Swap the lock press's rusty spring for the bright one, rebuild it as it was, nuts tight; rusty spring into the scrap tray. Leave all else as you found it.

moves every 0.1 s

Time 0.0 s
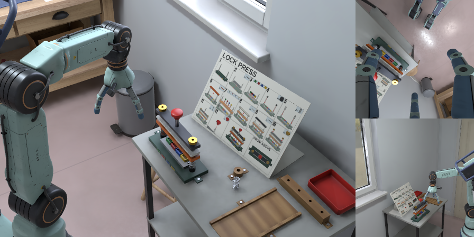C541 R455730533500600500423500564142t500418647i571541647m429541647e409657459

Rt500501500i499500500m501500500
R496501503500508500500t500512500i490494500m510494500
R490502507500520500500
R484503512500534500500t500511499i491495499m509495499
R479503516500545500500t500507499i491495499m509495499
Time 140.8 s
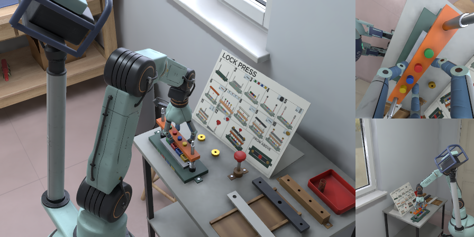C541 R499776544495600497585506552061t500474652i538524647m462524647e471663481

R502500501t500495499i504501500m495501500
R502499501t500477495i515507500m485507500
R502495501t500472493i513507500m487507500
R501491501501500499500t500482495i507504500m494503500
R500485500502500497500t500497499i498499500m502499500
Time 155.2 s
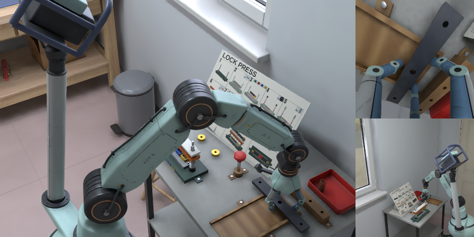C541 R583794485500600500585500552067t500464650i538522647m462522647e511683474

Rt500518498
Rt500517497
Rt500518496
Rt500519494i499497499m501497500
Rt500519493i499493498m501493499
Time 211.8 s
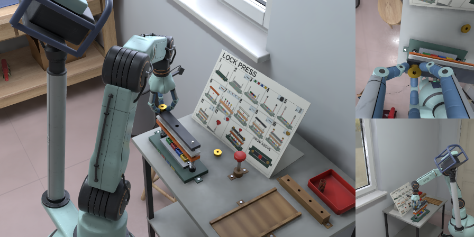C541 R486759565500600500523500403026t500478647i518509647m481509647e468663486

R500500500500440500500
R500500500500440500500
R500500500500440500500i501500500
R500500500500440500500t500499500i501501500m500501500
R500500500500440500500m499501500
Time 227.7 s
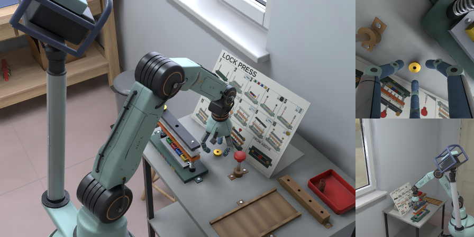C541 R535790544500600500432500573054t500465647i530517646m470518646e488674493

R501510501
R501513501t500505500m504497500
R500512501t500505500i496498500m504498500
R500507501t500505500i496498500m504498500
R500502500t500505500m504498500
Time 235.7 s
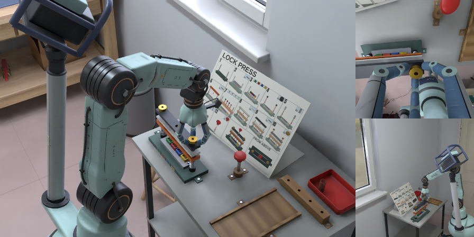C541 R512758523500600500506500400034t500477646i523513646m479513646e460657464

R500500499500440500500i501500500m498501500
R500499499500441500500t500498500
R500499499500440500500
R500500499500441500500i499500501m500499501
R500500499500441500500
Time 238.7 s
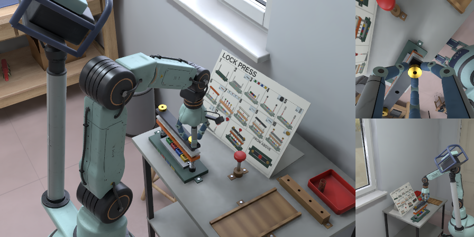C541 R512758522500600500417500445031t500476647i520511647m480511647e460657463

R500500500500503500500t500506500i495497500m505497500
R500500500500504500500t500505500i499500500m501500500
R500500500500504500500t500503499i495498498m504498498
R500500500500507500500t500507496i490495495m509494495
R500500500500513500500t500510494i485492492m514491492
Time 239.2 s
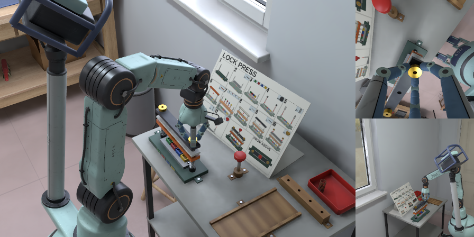C541 R512758522500600500412500452025t500480647i519510647m483511647e460657463

R500500500500530500500t500511494i485492492m514490492
R500500500500548500500
R500500500500556500500m513491493
R500499500501558500500
R500499500501559500500
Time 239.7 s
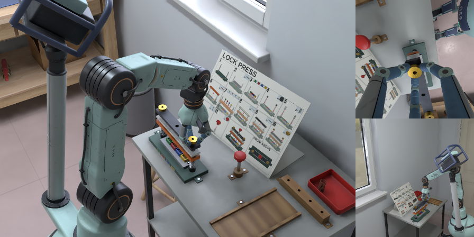C541 R512758522500600500406500534023t500481646i518510646m483510646e460657463

R500500500500559500500
R500500500500559500500
R500499500500559500500
R500499500500558501500
R500500500500558501500
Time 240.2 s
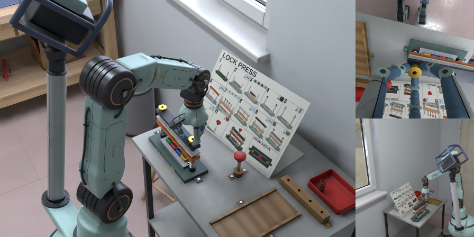C541 R512758522500600500487500599023t500481646i518510646m483510646e460657464

R500500500500559500500
R500499500500559500500
R500499500501560500500
R500500500501559500500
R499499500500559500500i486493493m512490493
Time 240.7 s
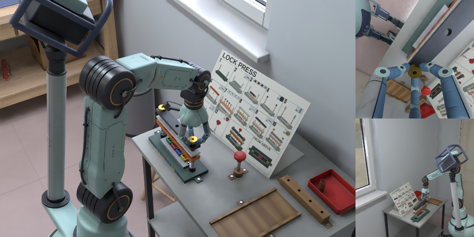C541 R512758522500600501583500556023t500481646i518510646m483510646e460657463

R500499500500559500500
R500500500500559500500
R500499500500558500500
R500499500500558500500
R500500500500558500500
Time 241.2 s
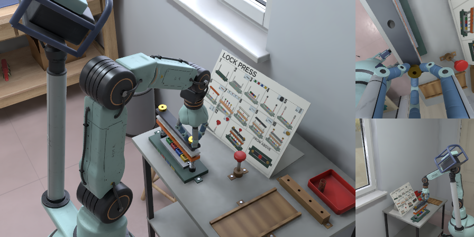C541 R512758522500600500588500452023t500480646i517510646m483510646e460657463

R500500500501559500500
R500499501501559500500
R500499501500559500500
R500500500500558500500
R500500500500558500500
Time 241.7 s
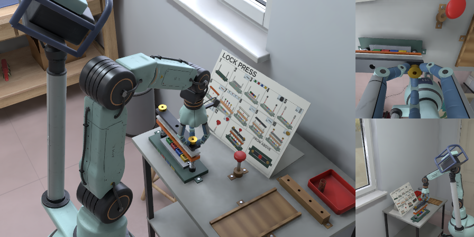C541 R512759522500600500497500400023t500481646i517510646m483510646e460657463

R500499500500554500500
R500499501500534500500
R500499501500513500500
hold
hold
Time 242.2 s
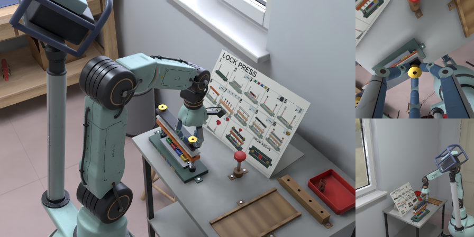C541 R512759522500600500447500415023t500481646i517510646m483510646e460657463

R500499500500498500500t500508497i490494495m510493495
R500499500500492500500t500503499i497498499m503497499
R500500500500472500500t500499500i501500500m499501500
R500500500500452500500t500497500i503501500m497502500
R500500500500442500500t500496500i503501500m497502500
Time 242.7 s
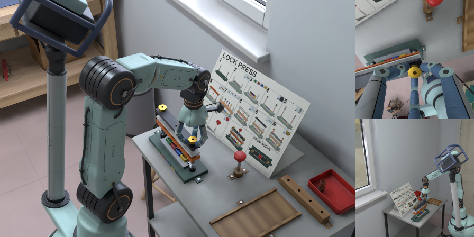C541 R512758522500600500484500401027t500479647i519512647m481510647e460657463

R500500500500441500500m498502500
R500500500500441500500m498501500
R500500500500440500500t500499500i501501500m499501500
R500500500500440500500
R500500500500440500500t500499500
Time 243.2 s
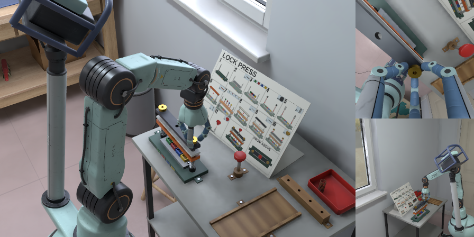C541 R512758522500600500581500442033t500475647i521513647m479512647e460657463

R500500500500440500500i501500500
R500500500500439500500
R500500500500441500500
R500500500500441500500
R500500500500441500500
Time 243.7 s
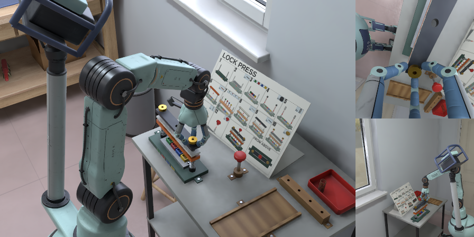C541 R512758522500600500592500538034t500475647i522513647m479512647e460657463

R500500500500441500500
R500500500500440500500
R500500500500439500500
R500500500500440499500
R500500500500440499500
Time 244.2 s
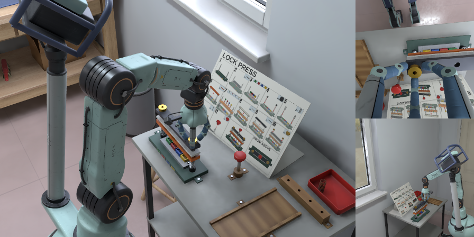C541 R512758522500600500495500600034t500475647i522513647m479512647e460657463

R500500500499440500500
R500500500499440500500
R500500501500440500500
R500500500500440500500
R500500500500441500500
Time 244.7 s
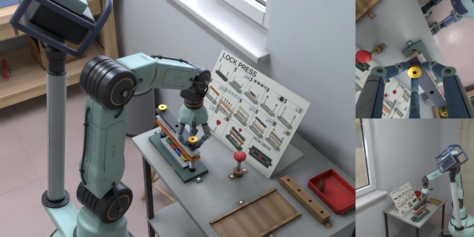C541 R512758522500600500408500539034t500475647i522513647m479512647e460657464

R500500500500440499500
R500500500500441499500
R500500500500443500500
R500500500500464500500
R500500500500487500500
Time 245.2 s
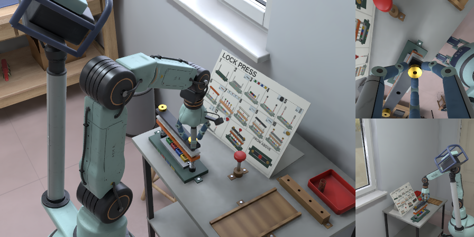C541 R512759522500600500414500448034t500475647i522512647m479512647e460657463

hold
hold
R500500500500502500500t500505500i495497500m505497500
R500500500500503500500
R500500500500503500500t500505500
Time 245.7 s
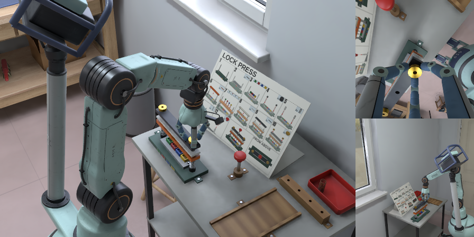C541 R512758522500600500416500446030t500477647i520512647m480511647e460657463

R500500500500504500500t500505500i499500500m505497500
R500500500500507500500t500503499i495498498m504498498
R500500500500513500500t500506497i490494495m509495495
R500500500500530500500t500507496i488493494m510493494
R500500500500549500500i488494495
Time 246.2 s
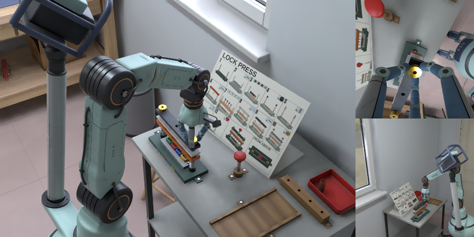C541 R512759522500600500408500462025t500480647i519510647m484510647e460657463

R500500500500557500500t500507497i488495495
R500500500500559500500t500509496i487494494m510493494
R500499500500558500500t500510496i486494494m512492494
R500499500500559500500i485493493m513492493
R500500500501559500500
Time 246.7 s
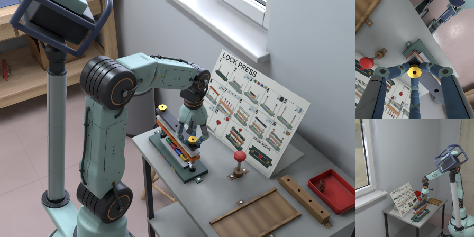C541 R512759522500600499428500570024t500480646i518510646m484510646e460657464

R500500500501559500500
R500499500500559500500
R500499500500560501500
R500500500500559500500
R500500500500558500500
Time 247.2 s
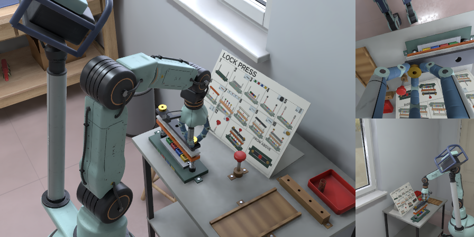C541 R512759522500600500520500598024t500480646i518510646m484510646e460657464

R500499500501559500500
R500499500501559500500
R499500500500559500500
R499500500500559500500
R500499500500558500500
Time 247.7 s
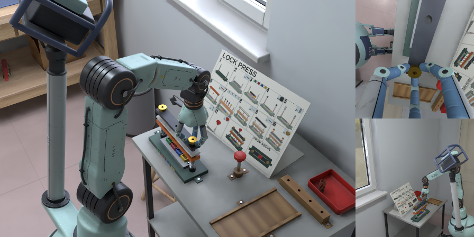C541 R512759522500600500599500516024t500480646i517510646m483510646e460657463

R500499500501558500500i486493493m512491493
R500500500501559500500
R500500500500558500500
R500499501500559500500
R500499501500559500500
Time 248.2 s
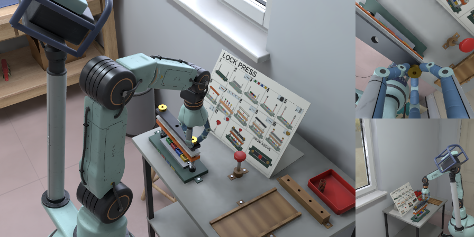C541 R512759522500600500559500419024t500480646i517510646m483509646e460657463

R500500500500558500500
R500500500500558500500
R500499500500560500500
R500499501500555500500
R500500501500535500500
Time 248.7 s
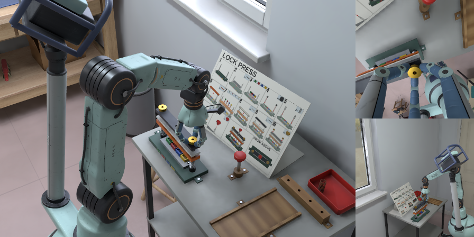C541 R512759522500600500465500406024t500480646i517510646m483509646e460657464

hold
R500499500500502500500
hold
Rt500508496i490494495m510493495
R500499500500498500500t500503499i497498499m503498499
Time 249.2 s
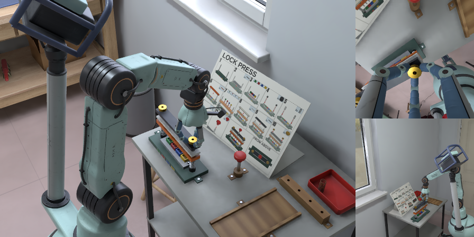C541 R512759522500600500447500415024t500480646i517510646m483510646e460657464

R500499500500493500500t500499500i501501500m499501500
R500500500500473500500t500497500i503502500m497502500
R500500500500452500500t500496500i503502500m497502500
R500500500500442500500
R500500500500440500500m498501500
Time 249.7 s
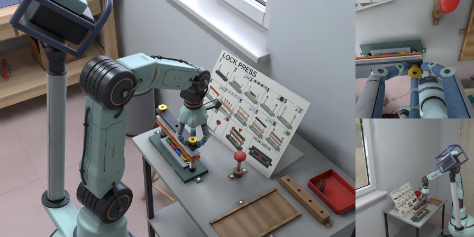C541 R512759522500600500506500400032t500476646i521513647m480511647e460657464

R500500500500441500500i501500500
R500500500500441500500t500499500m499501500
R500500500500440500500
R500500500500440500500
R500500500500440500500
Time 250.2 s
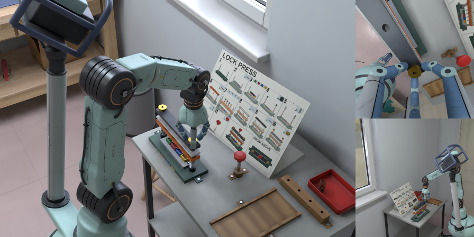C541 R512759522500600500592500461034t500475647i521513647m478512647e460657463

R500500500500440500500
R500500500500440500500
R500500500500441500500
R500500500500440500500
R500500500500441500500
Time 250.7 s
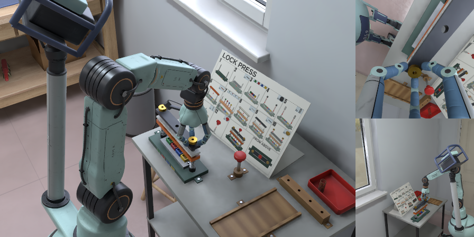C541 R512759522500600500582500557034t500475647i521513647m478513647e460657463

R500500500499440500500
R500500500499441500500
R500500500500440500500
R500500500500440500500
R500500500500440500500
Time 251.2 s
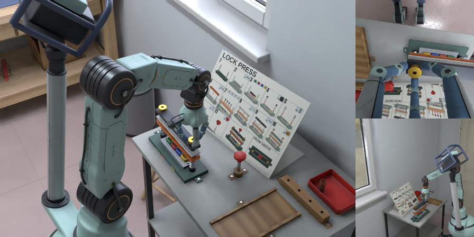C541 R512759522499600500473500596034t500475647i521513647m478513647e460657464

R500500500500440500500
R500500500500441499500
R500500500500441499500
R500500500500441500500
R500500500500440500500
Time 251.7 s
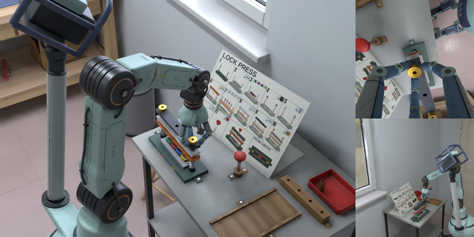C541 R512759522500600500402500518034t500475647i522513647m478513647e460657464

R500500500500440500500
R500500500500444500500
R500500500500466500500
hold
hold
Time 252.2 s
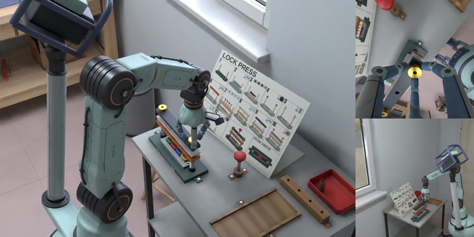C541 R512759522500600500416500445034t500475647i521513647m478513647e460657464

R500500500500500500500
hold
Rt500505500i495497500m505497500
R500500500500501500500
R500500500500502500500t500505500
R500500500500503500500t500501500i495497500m505497500
R500500500500505500500t500503499i495497498m504497498
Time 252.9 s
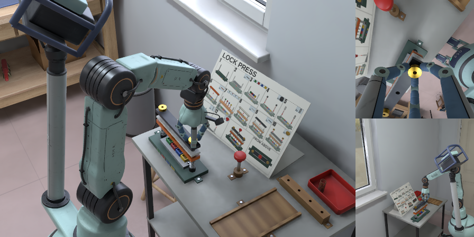C541 R512759522500600500415500447026t500479647i518511647m482510647e460657464

R500500500500507500500t500507497i490494495m509495495
R500500500500512500500t500512495i486492492m514492492
R500500500500530500500i485493492
R500500500500549500500
R500500500500557500500
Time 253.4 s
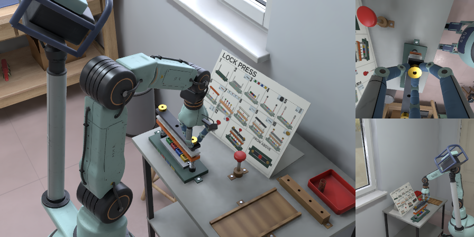C541 R512759522500600500400500490024t500480646i517509647m483510646e460657464

R500500500500558500500
R500500500500559500500m513492493
R500500500500559500500
R500500500500559500500
R500500500500558500500
